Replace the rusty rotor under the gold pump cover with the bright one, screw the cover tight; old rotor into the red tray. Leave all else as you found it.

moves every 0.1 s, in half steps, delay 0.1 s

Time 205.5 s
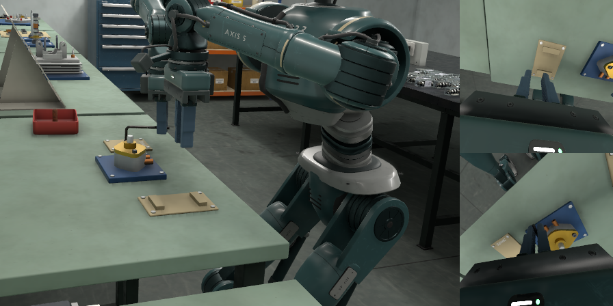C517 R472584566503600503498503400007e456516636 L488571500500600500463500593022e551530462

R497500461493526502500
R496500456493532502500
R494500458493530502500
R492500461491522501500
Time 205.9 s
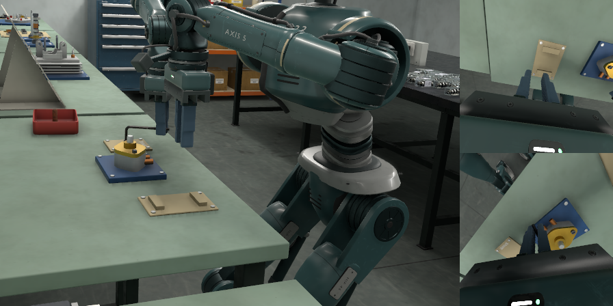C517 R472584564502600503482503402007e456515633 L488571500500600500463500593022e551530462

R493500466491514501500
R493500470
hold
hold
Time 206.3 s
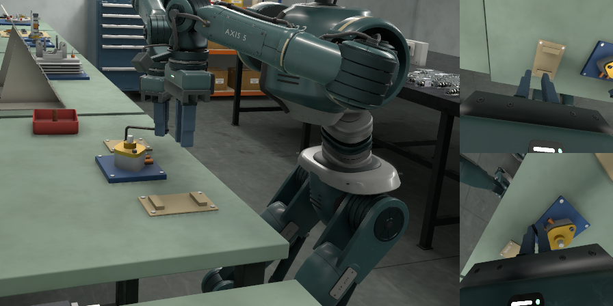C517 R472584563503600503473504404008e456515632 L488571500500600500463500593022e551530462

R494500475490496503500
R495500477491490501500
R496500486493484502500
R498500493493478502500
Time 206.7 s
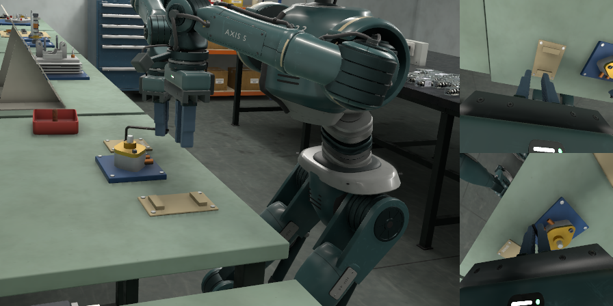C517 R472584563503600503479503402007e456515632 L488571500500600500463500593022e551530462

R498500499493474502500
R497500508496474501500
R499500510498478499500
R499500508500484500500
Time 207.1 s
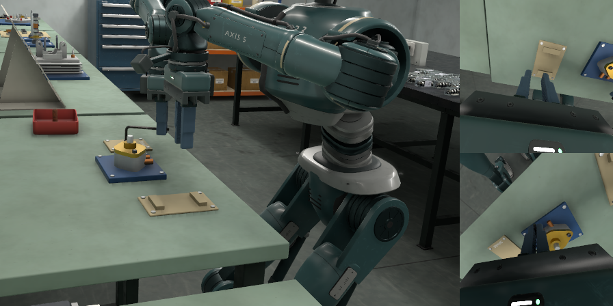C517 R472584564502600500499500400004e455516636 L488571499500600500463500593022e551530462

R499498504
R499494502
R498490499
R500486500 L499500502
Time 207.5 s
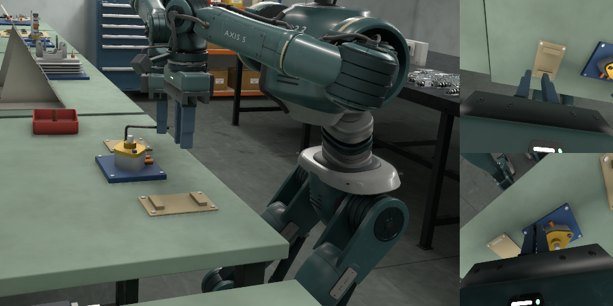C517 R472583565502600500503500400004e455516637 L488571499500600500463500593022e551530462

R501480498 L494496511504500501500
R501472498500498500500 L488492523511500504500e495492502
R501460498494496500500e506478513 L478486545520500509500
R501450498488494498500 L469480565528500512500
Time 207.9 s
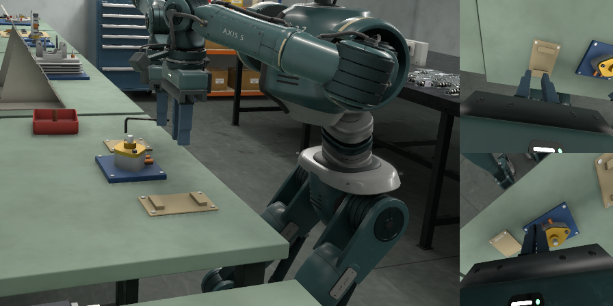C517 R472578565502600500503499400004e456514637 L486570503498600506463494593022e551530462

R499458496478492497500 L462476580533500514500
R500476494470488494500 L458474583535500514500
R501488492467486493500 L457472582535500514500
R501492490467486493500 L459472581535500514500
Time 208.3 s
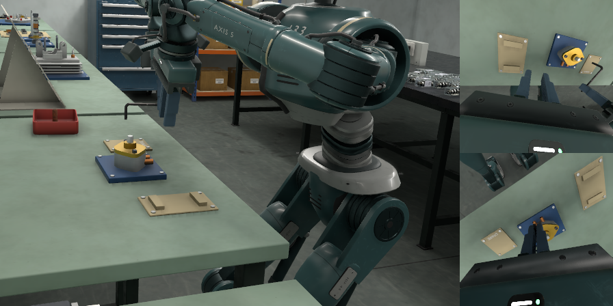C517 R472571563506598482510481402004e456513645 L478564520488595530465468588022e546531464

R500492489464486494500 L459472581535500514500
R501490492464486494500 L459472581537500515500e473516512
R502490494467486493500 L459472581535500514500e475514510
R501490492467486493500 L462476580533500514500
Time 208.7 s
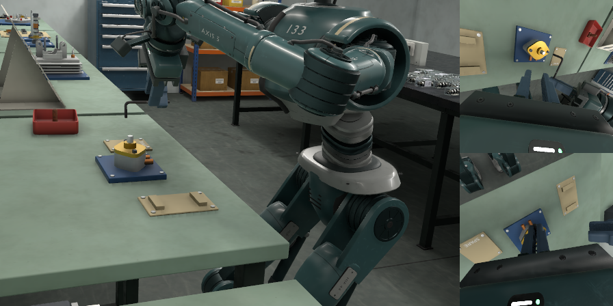C517 R473568561515588455520453414004e455522660 L468557540477580556471440574022e538534467

R501490492465486492500 L468496567525500509500
R503490492465486492500 L475512553515500505500
R502492494470488494500 L484518535
R501492496478492497500 L493516519
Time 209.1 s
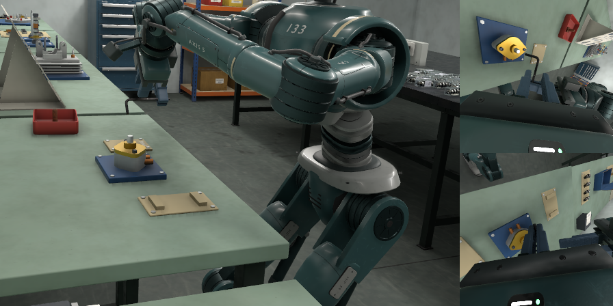C517 R473566560524574437525432431004e457532668 L462558552474571566474430566022e532539470

R501496498488496498500 L497508508
hold
hold
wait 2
L499506504
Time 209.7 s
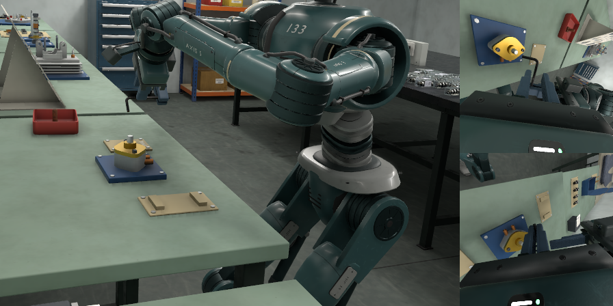C517 R473566560526570434525429435004e457534670 L462559553474571566474429566022e532539471

L497514508499502502500
L495520515
L492522516
L493518514
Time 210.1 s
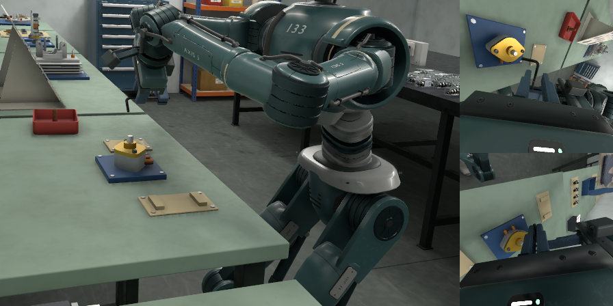C517 R473566560526570434525429435004e457534670 L461562555474571566475429566022e531540471

L497512509
L498506506
L499502502
hold
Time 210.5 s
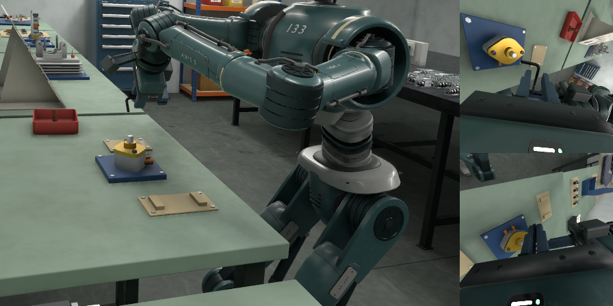C517 R473566560526570434525429435004e457533670 L460565557474571566475430566022e529541472

L501498498500500500478
hold
L500500500
hold
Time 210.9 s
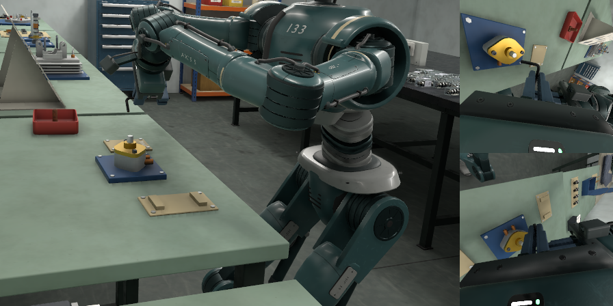C517 R473566560526570434525429435004e457534670 L460564557474571566475430566006e529541472

hold
hold
R500500500500500500518
hold
hold
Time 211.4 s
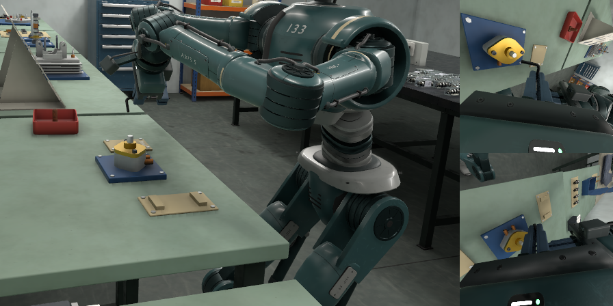C517 R473566560526570434525429435013e457533670 L460565557474571566475430566005e529541472

hold
hold
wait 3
R497492508
R494482517
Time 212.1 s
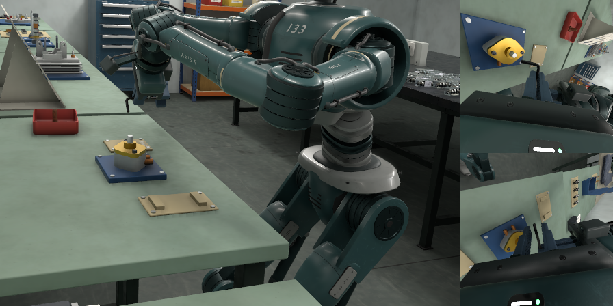C517 R473566560526570434525429434022e457533670 L460565557474571566475430566005e529541472

R487470531502498501500
R480466546506498502540 L501500498
R470476557514500507540 L503504491496500499500
R463494563524500510540 L508510482491500495500
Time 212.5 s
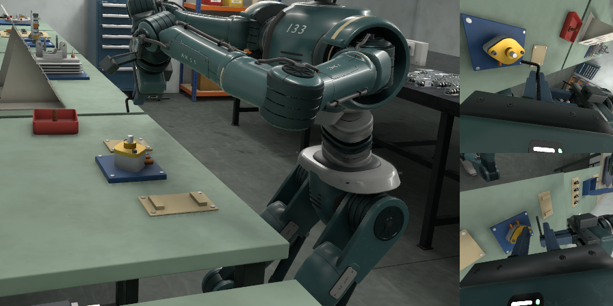C517 R469560568526573436526431432032e460532675 L460565557474571565475430567005e529541472

R460506567531500513540 L517520464482500492500
R459512568533500514540 L523528447476500490500e517476487
R459512568533500514540e509474510 L529534434470500488500
R459512568534500512540 L531536430469498487500
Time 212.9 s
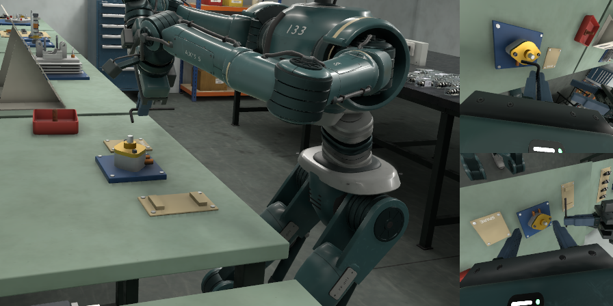C517 R461561582518587454532451419068e462528679 L464570548479581554471442576005e532539471

R460510567533502514537 L531536430467498486500
R460512567533500514500 L531536428467500486500
R459510568533500514500 L532534426467500486500
R461510565531500513500 L531536428467500486500
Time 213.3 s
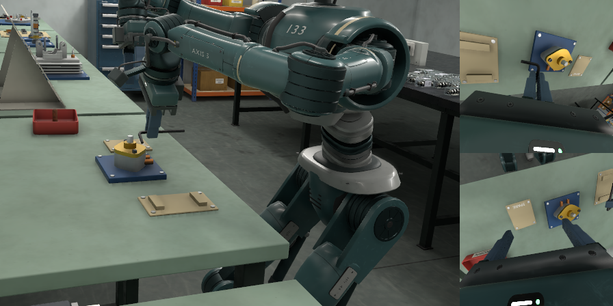C517 R452563597509597477535475410104e464523681 L471577532487594533466465587005e536535468

R465508558530500512500 L531534428466498488500
R471506547525500509500 L531536430466498488500
R480504533517500506500 L526544437470500488500
R487502519509500505500 L522554448478500490500
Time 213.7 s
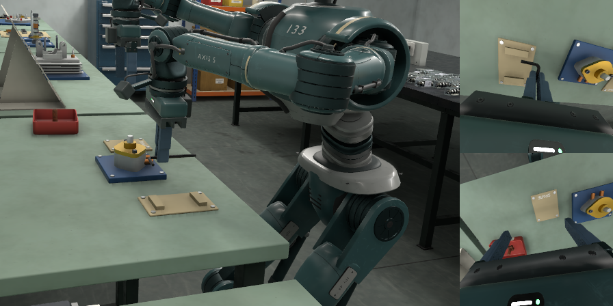C517 R445565609502600497537496407110e464522681 L478585517496600509463491592005e539534467

R493500508505500504500 L513558469487500494500
R499500502502500501500 L506554489494500498500e500516500
L500542500e497510501
L499528502
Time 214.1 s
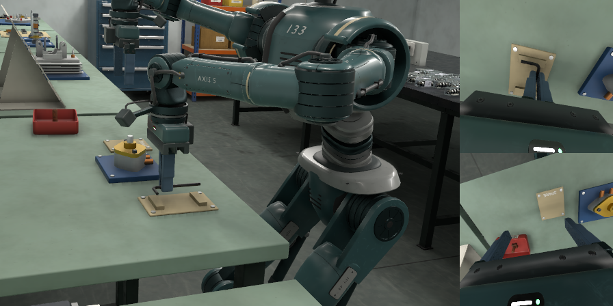C517 R444565611500600500537500407110e464522681 L480598511500600500463500593005e540537466

L499518502
L500512500
L500506500
L500506500
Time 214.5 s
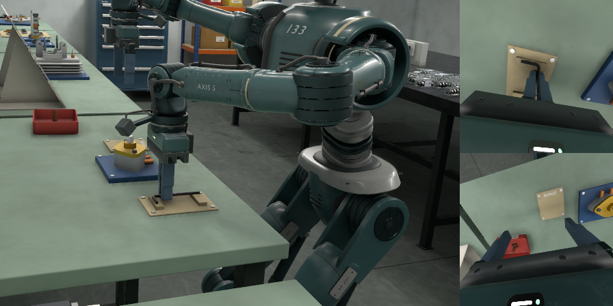C517 R444565611500600500537500407110e464522681 L480601511500600500463500593005e540538466

hold
hold
L500506500500500500517
hold
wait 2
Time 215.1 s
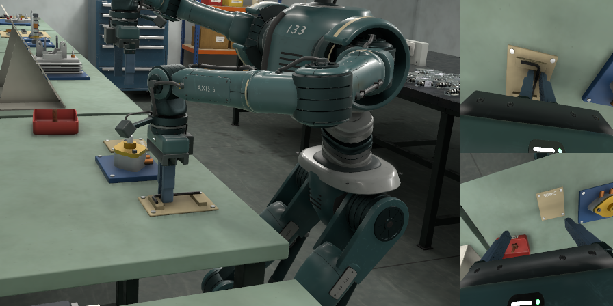C517 R444565611500600500537500407110e464522681 L480601511500600500463500593018e540539466

hold
hold
L500490500
L500476500
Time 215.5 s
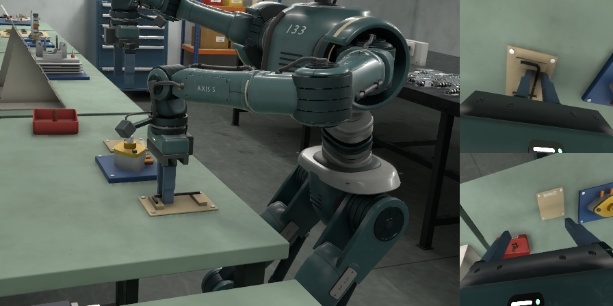C517 R444565611500600500537500407110e464522681 L480601511500600500463500593022e540538466

L500454500
L501436496500500500540
L507420492500500500540
L515410488500500500540
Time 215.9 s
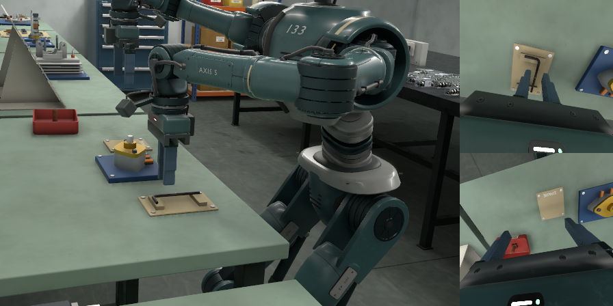C517 R444565611500600500537500407110e464522681 L481590511500600500462500593028e540535466

L518412485501500498540e518458496
L516420484501500498540
L513434486500500500540
L512450489500500500540
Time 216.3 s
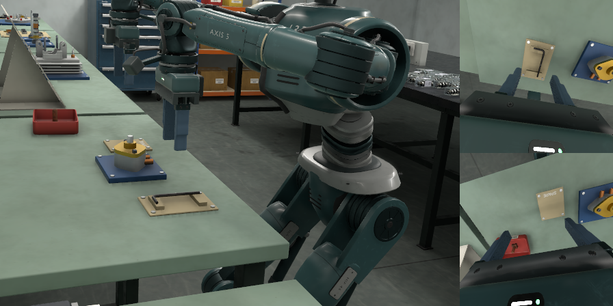C517 R444565611500600500537500407110e464522681 L484572508500600500463500593064e544527465

L506466494500500500540
L503480497500500500533
L501492498
L501498498
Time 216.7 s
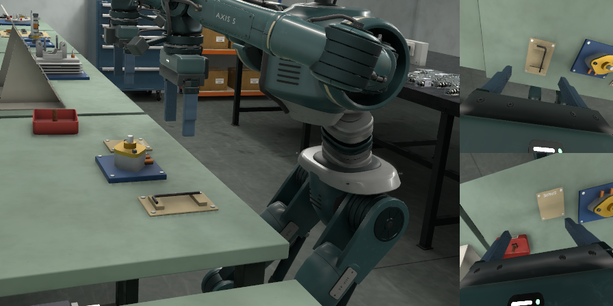C517 R444565611500600500537500407110e464522681 L485565506500600500463500593100e546524465

hold
hold
hold
hold
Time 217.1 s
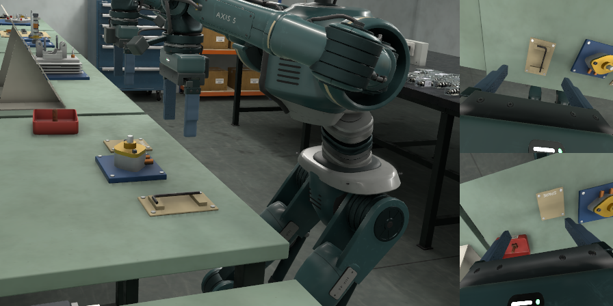C517 R444565611500600500537500407110e464522681 L485565506500600500463500593110e546524465

hold
hold
hold
hold
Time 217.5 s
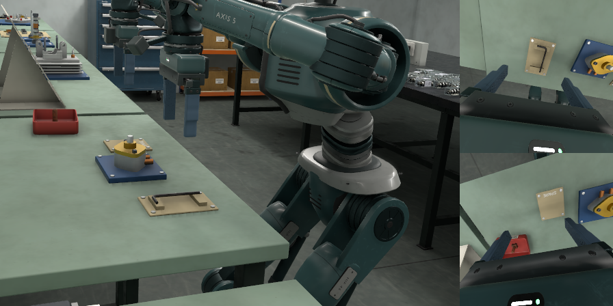C517 R444565611500600500537500407110e464522681 L485565506500600500463500593110e546524465

done
